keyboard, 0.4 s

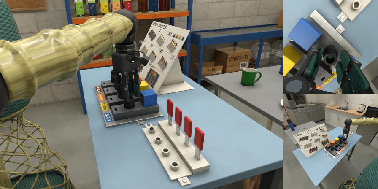R -58 312 691, 1 100 0, -72 1 -70, 37. Base. Camera 405, -1 42 91, 100 4 0

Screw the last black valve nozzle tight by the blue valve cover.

> a1 w1 x37
